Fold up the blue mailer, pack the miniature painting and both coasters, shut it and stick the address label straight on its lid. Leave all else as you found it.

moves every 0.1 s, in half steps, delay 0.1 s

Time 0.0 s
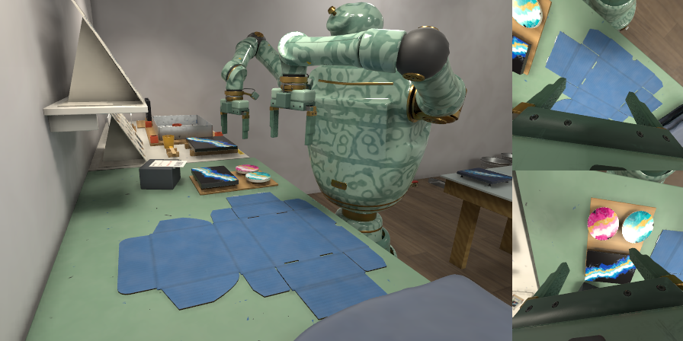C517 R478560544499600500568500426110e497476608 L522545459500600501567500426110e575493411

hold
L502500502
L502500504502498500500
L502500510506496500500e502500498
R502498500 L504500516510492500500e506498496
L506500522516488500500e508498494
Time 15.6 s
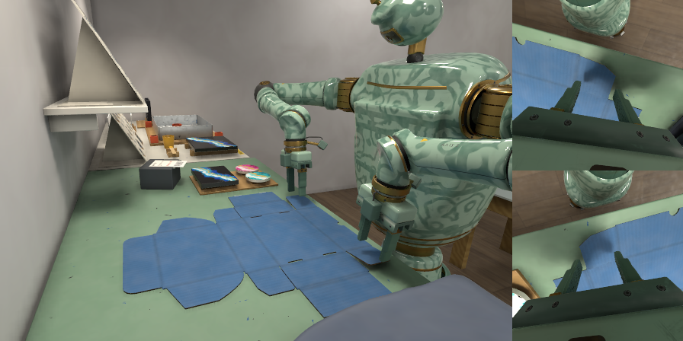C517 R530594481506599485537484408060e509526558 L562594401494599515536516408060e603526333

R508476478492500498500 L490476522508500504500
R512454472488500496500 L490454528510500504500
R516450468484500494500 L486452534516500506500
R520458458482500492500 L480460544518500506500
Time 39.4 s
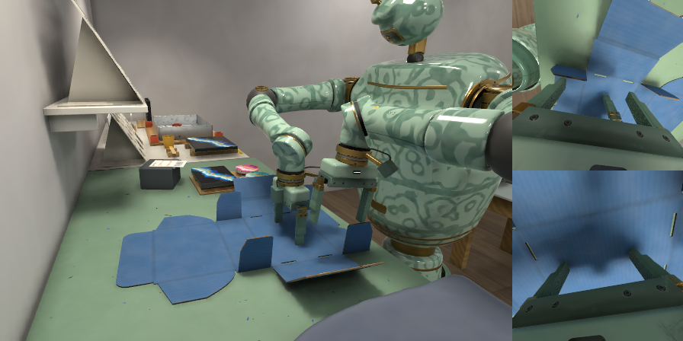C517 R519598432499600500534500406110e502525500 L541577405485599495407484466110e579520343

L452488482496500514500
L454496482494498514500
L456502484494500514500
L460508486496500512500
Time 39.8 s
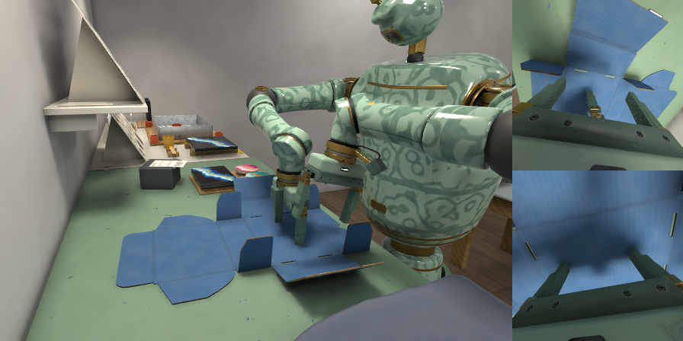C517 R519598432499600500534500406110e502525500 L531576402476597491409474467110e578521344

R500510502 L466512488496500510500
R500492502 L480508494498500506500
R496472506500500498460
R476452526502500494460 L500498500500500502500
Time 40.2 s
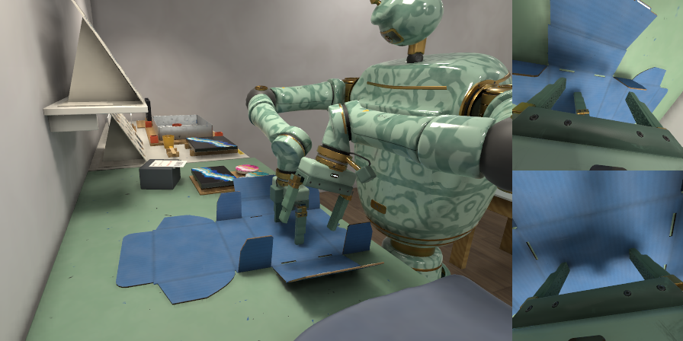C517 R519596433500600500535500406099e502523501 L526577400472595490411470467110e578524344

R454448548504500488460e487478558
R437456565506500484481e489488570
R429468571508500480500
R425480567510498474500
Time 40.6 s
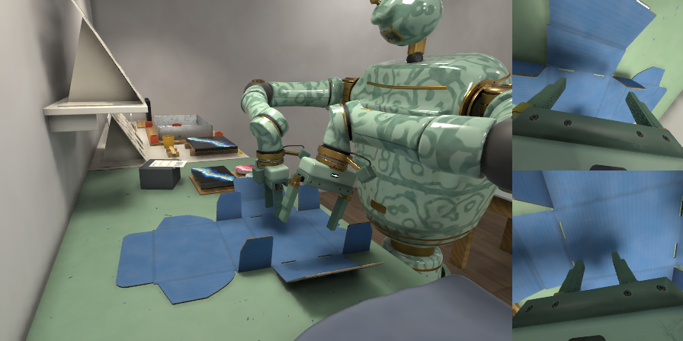C517 R506587445511599504534500406051e499520514 L526577400471595489411469467110e578523344

R419492557510500470500
R408506523510500474500
R408518491510500478484
R434532481510500478500
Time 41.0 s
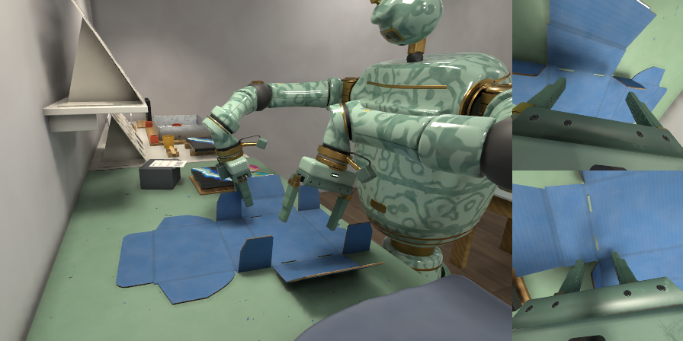C517 R487587451531594511535499406035e500523510 L526577400471595489411469467110e578524344

R466542486510500478500
R488530494506500486500
hold
hold
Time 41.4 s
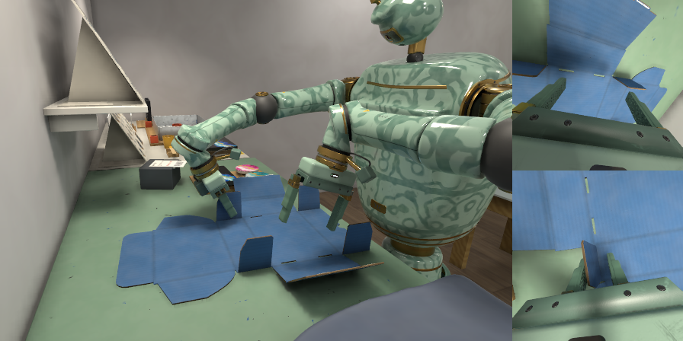C517 R483593450542590515534499406035e504529497 L526577400471595489411469467110e578523344

R502500498
hold
hold
hold
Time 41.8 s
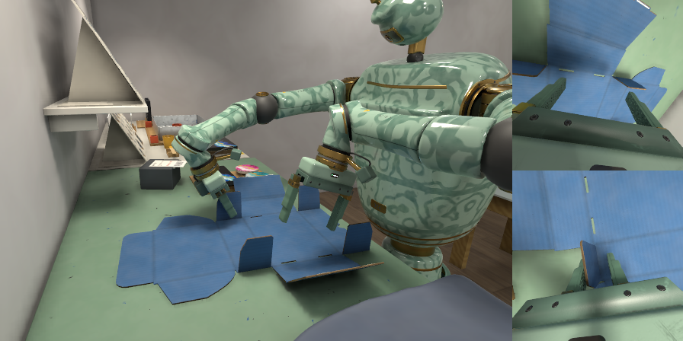C517 R483593449541590515534500406035e504529497 L526577400471595489411469467110e578524344

L502500502
L504500502
hold
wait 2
R522488510498502510516e483490554 L504488502502502494500
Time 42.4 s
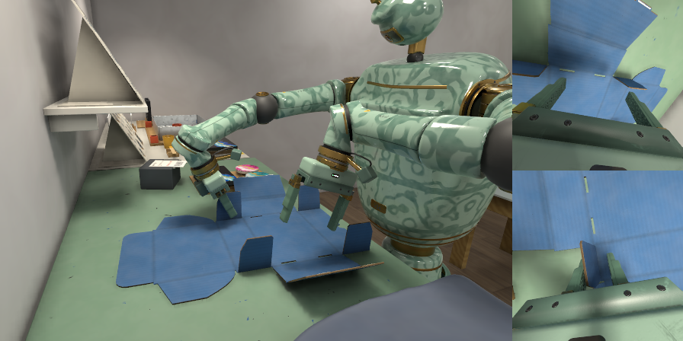C517 R483593449541590515534500406035e504529497 L527577400471595489411469467110e578524344

R544476518494504518500 L508478502504504486500
R556468519492506522500 L514474504504506484500
R566470503490506526500 L530478506506506482500
R578476481490504530500 L546482510506504480500
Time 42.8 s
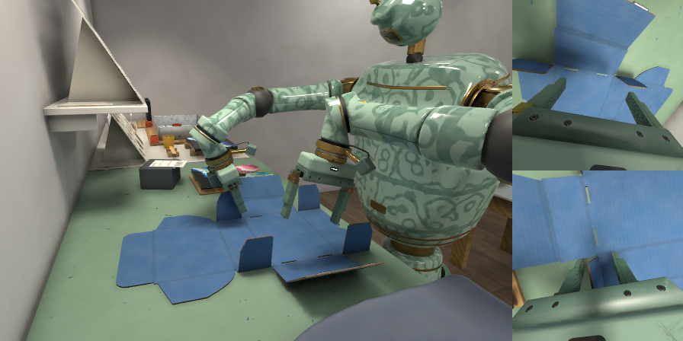C517 R492589452529595510532501405051e499523515 L529573401480598493407478469110e578519343

R580486459490502528500 L560490515506502480500
R577496445492502524540 L570498521506500482500
R573504435494500520540 L574506521504500486500e510500494
R569510435496500518539 L574514521504500488500
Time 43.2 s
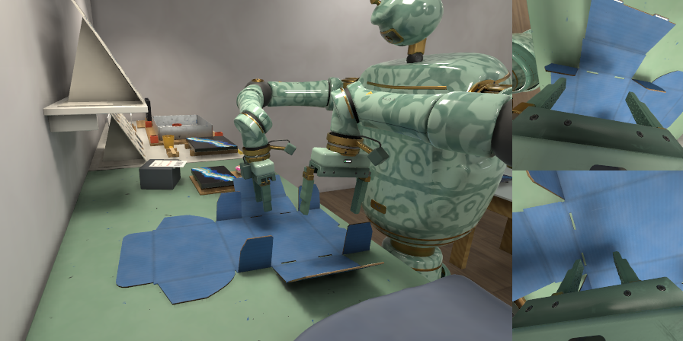C517 R508587443509600504530501405086e500519510 L542572405493600498405492470110e580517342

R559518443498500514500 L564528519504500488500
R546526458498500510500 L548542516
R524532476 L524556510502500496500
R508536492 L506560504
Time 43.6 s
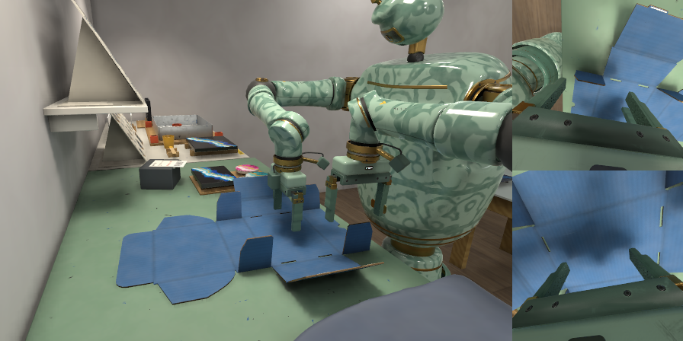C517 R519591432499600502530502405110e503521499 L554579408499600500405499470110e581522342

R500534500e500532500 L496550500
R500530502 L498536500
R500524502 L500522500
R502518502 L500510500
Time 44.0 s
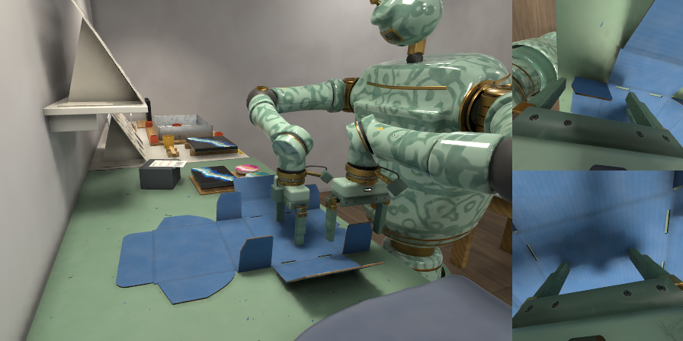C517 R519598431500600502530502405109e503526499 L554589408500600500405500470110e581529342

R502518502
hold
hold
hold
hold
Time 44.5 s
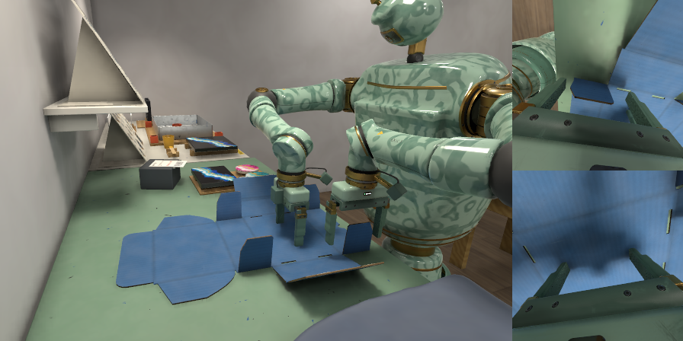C517 R519598431499600500530500405109e502526499 L554590408500600500405500470110e581530342

L498500498
hold
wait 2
R502518502 L490494496
R502520502 L482488494
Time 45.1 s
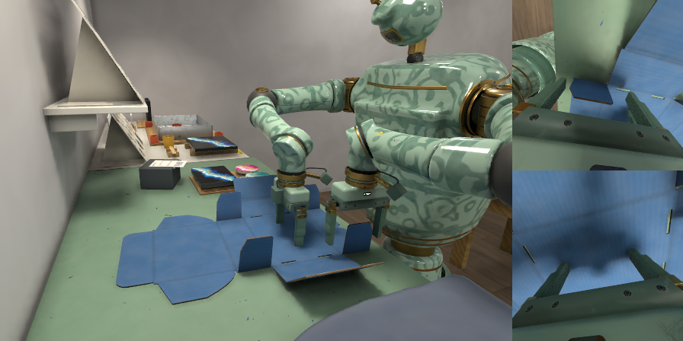C517 R519598431499600500530500405109e502526499 L553589408500600500405500470110e581529342

L480484494498500502500
L482482494498500504500
L480478494498500506500
L478478492498500508500
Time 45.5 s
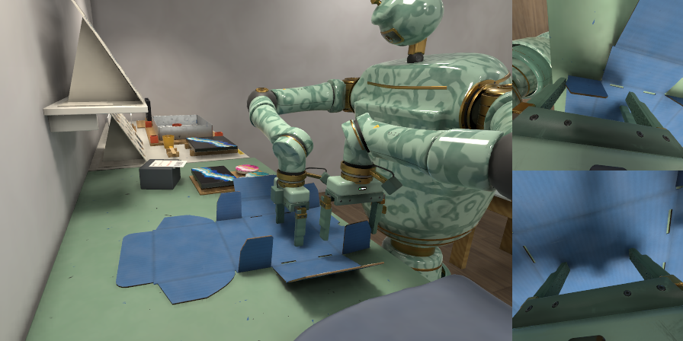C517 R519598431499600500530500405109e503526499 L550586407498600499405498470110e580526342

L476476490498500510500
L474476490496500510500
L470476488496500510500
L468478488496500510500
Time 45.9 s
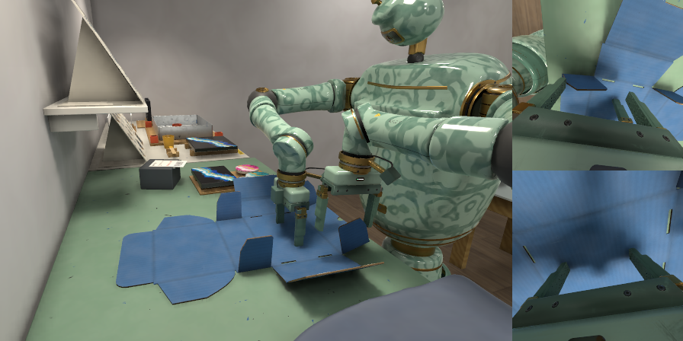C517 R519598431499600500530500405109e503526499 L546580406493600498405492470110e580523342

L476488490
L486498494498500506500
L492502496
hold
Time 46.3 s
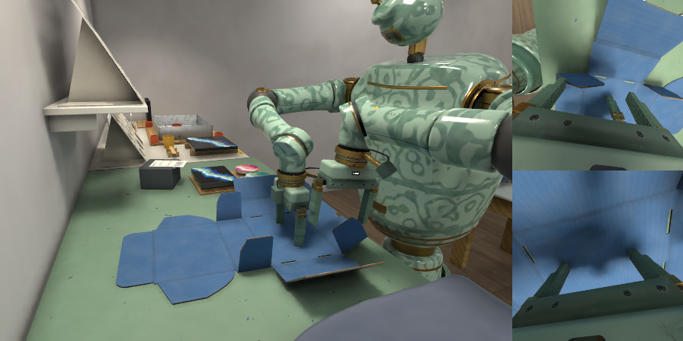C517 R519598431499600500530500405109e503526499 L543578405490599497405490470110e580521342

L492502496
L480496492498500508500
L464488488496500512500
L456488484496500514500
L456492484496500514500
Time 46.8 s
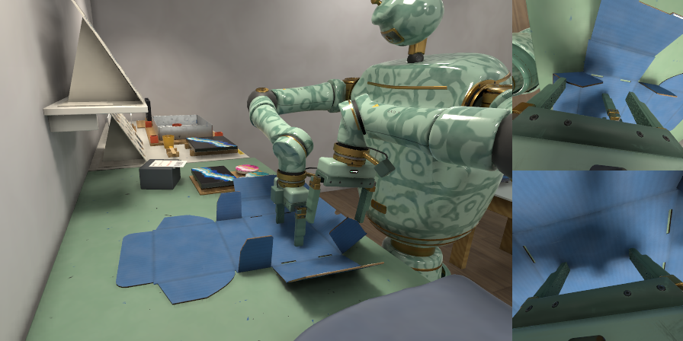C517 R519598431499600500530500405109e502526499 L539576404486599496406485470110e579520343

L456496484496500514500
L456500486496500514500
L458506486496500514500
L462510486496500514500
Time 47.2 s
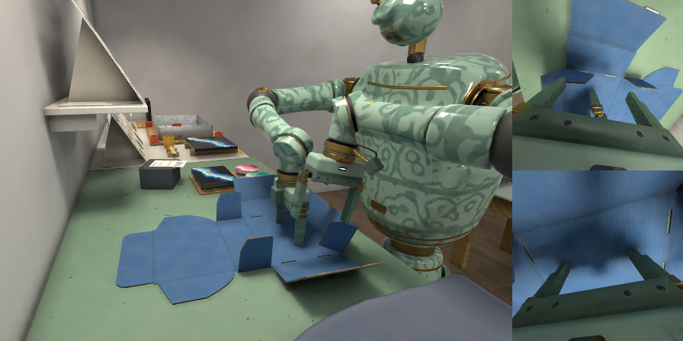C517 R519598431499600500530500405109e502526499 L531575401478597493407477471110e579522343

L466512488496500512500
R502518502 L470516490496500510500
R502502502 L482514494498500508500
R500482504502500498460 L492510496
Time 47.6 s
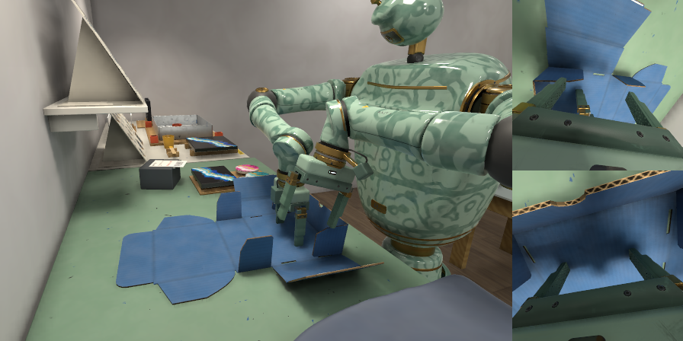C517 R519598431499600500530500405109e502526499 L524576399472596491409471472109e578524343

R488464514500500496460
R474454528500500494460
R454456544502500490481 L502506502498500502500
R441462557506500486500
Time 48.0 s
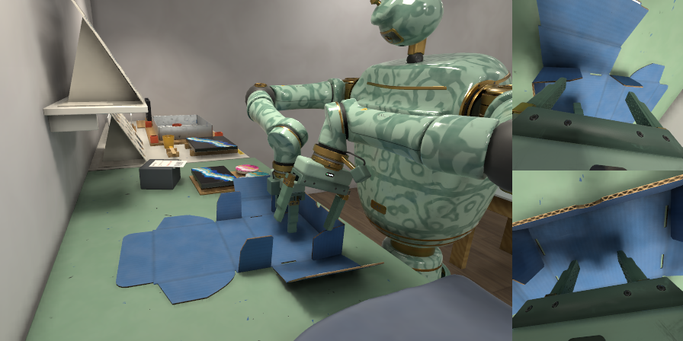C517 R516591435503600500530500405050e500521507 L524576399471595491409470471109e578524343

R435472565508500482500
R435482567508500478500
R429492557508500474500
R422500541508500474500
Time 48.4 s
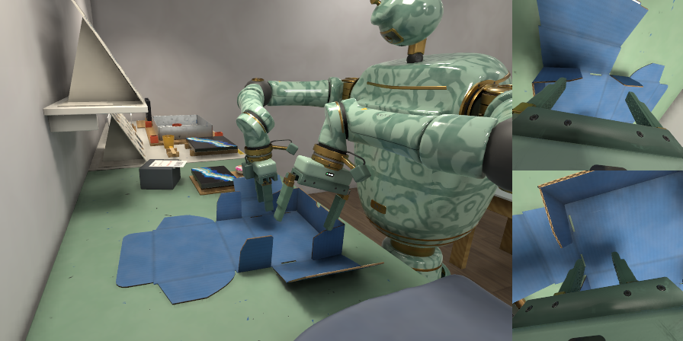C517 R499585450520598506530500405051e499520517 L524576399471595491409470472109e578524344

R418510513508500478500
R418520489508500480484
R444532483508498480500
R474540488508498480500
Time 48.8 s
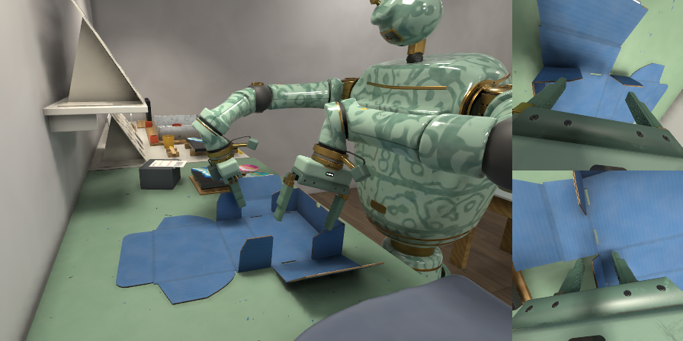C517 R484588451535593510530500405034e501525505 L524576399471595491409470471109e578524344

R494530496506500488500
L502506500
hold
R500500498
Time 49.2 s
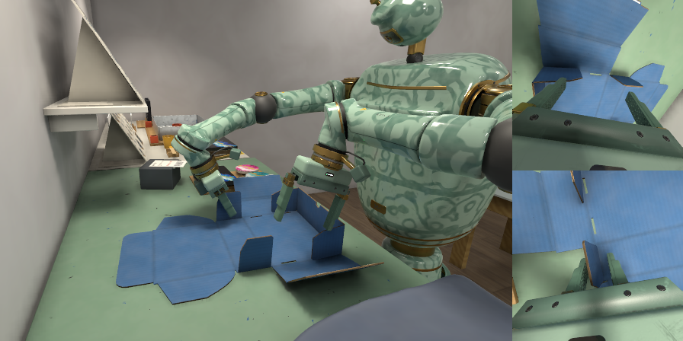C517 R482593450542590513530500405035e503529499 L524576399471595491409470471109e578524344

hold
hold
hold
R502500500500500500465
